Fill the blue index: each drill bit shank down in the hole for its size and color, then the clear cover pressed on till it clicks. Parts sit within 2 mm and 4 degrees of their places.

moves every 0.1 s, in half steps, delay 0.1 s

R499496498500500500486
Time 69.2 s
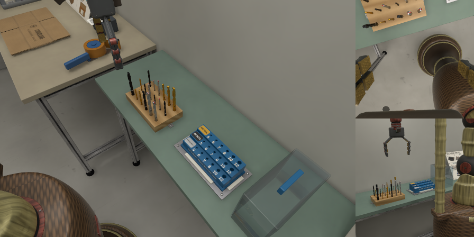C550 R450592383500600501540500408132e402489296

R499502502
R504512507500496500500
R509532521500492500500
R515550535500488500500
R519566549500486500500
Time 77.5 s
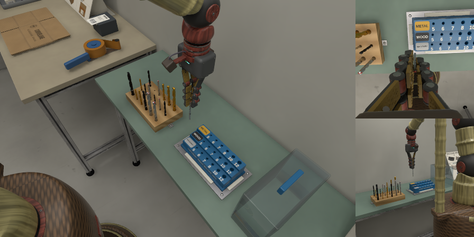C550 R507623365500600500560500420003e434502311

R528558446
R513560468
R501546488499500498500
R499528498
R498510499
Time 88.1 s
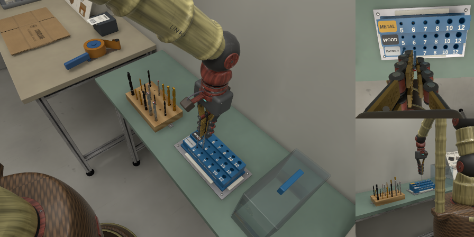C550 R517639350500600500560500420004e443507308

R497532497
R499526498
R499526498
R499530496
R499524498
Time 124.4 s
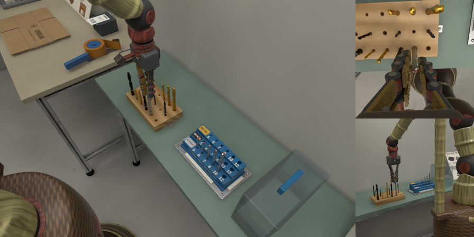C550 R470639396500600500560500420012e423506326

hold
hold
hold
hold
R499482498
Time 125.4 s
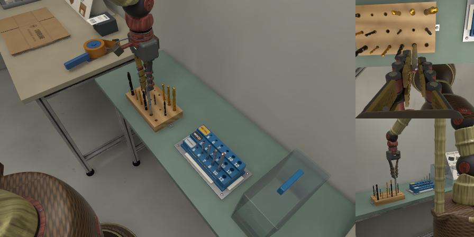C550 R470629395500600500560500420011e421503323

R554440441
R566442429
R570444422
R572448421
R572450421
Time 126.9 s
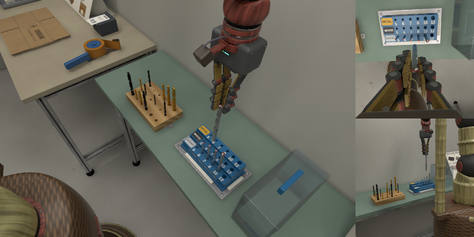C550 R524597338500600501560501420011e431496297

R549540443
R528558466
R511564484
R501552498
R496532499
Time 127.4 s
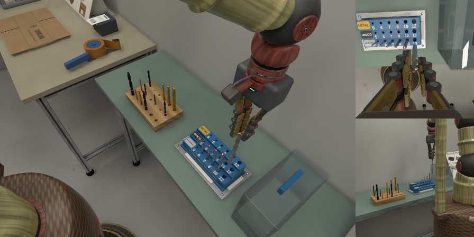C550 R534609328500600500560500420011e441500296

R498512499
hold
hold
hold
hold
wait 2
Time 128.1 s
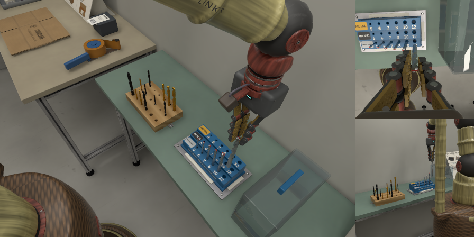C550 R534613328500600500560500420011e442501296

R497516497
R497536497
R499558498
R498562499
R498558499
R497546497
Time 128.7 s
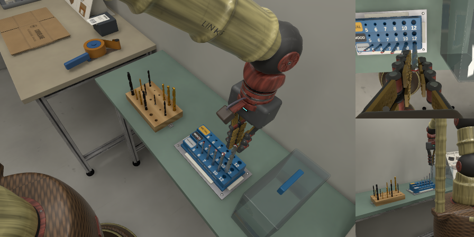C550 R534623328500600500560500420011e446504298

R497534497
R497526497
R499524498
R499526498
R498522499
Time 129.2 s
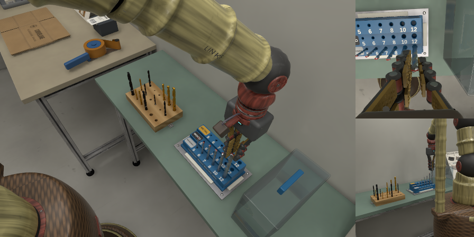C550 R533633328500600500560500420011e449508299

R498514499
R499504498
R499500498
hold
hold
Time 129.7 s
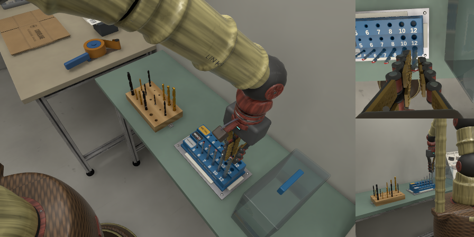C550 R533637328500600500560500420011e451509300

R499502498500500500510
R499500498500500500508
hold
hold
R497500497
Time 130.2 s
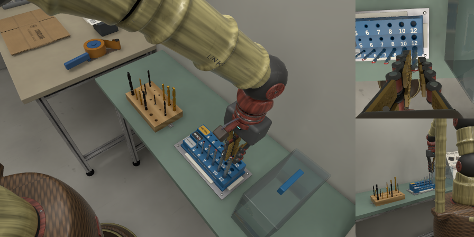C550 R534637329500600500560500420011e451509300

hold
hold
hold
hold
hold
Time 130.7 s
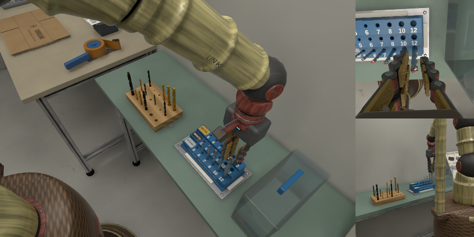C550 R533637328500600500560500420019e451509300

hold
R499482498
R498466499
R498446501
R492442506500500500493
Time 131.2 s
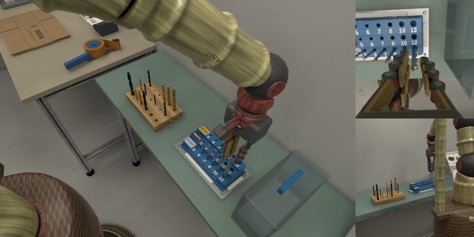C550 R534634329500600500560500420019e450508299

R475446528
R458462553
R441480577
R431490589
R428500594
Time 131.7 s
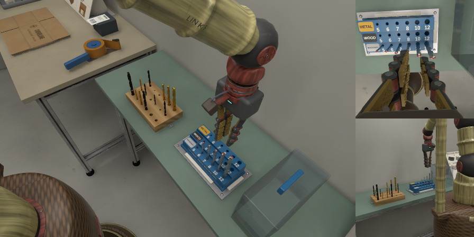C550 R526624338501600500560499420017e442503301

R428504594
R426510591
R427512589
R429514590
R429514590
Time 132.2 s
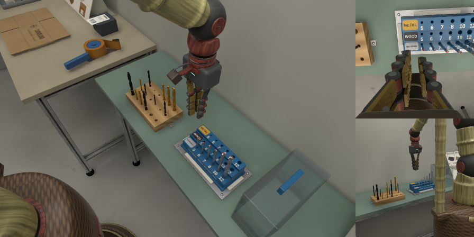C550 R508626363501600499560499420012e434503310

R429516590
R431518591
R431522591
R431524591
R430532586
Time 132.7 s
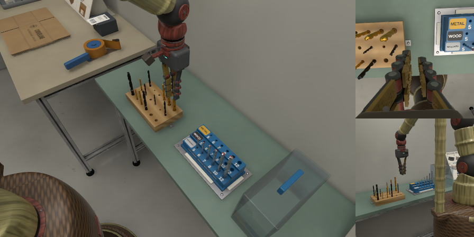C550 R490631387501600499560499420012e430505321

R434538585502500501500
R440554572
R451564561
R469572535
R487570515
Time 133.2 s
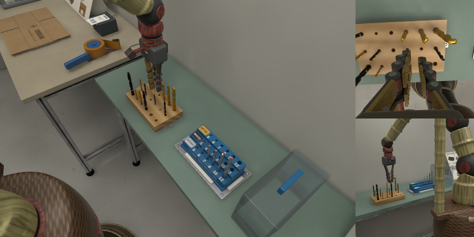C550 R474643407500600499560499420012e428513335

R498554499
R500532494
R499512496
hold
hold
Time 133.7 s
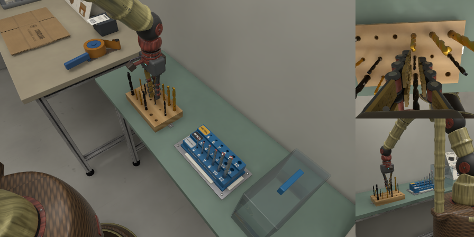C550 R473656410500600500560500420012e430519341

hold
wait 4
R499496498500500500488
hold
hold
hold
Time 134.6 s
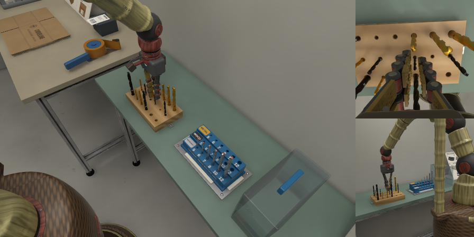C550 R473656410500600500560500420011e430519341

hold
hold
hold
hold
hold
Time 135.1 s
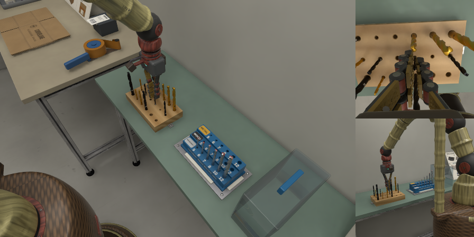C550 R473656410500600500560500420003e430519341

hold
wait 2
R499484496
R501466496
R501436498
R502414494
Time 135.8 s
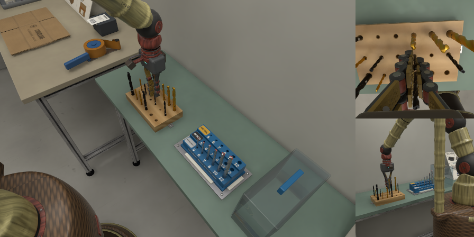C550 R473652410500600500560500420003e430517340

R510400486
R522400473
R540412455
R554428441
R566450429
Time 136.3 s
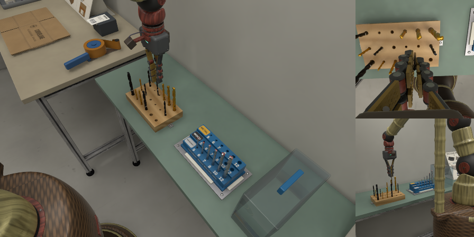C550 R479629403500600501560500420003e426508329

R570464422
R572474421
R573476419
R573480419
R573486417
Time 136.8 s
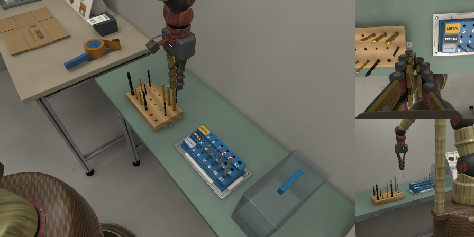C550 R497622384499600501560501420003e431504319

R573496417
R572508421501500498500
R564528427
R555546437
R537558457
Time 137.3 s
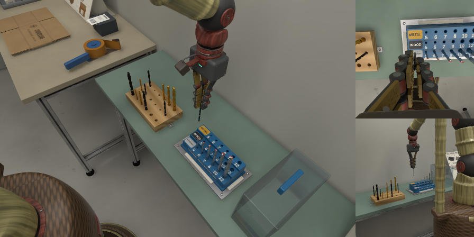C550 R515625365500600501560501420003e438505312

R519558476
R505546489
R499528496
R497510497
hold
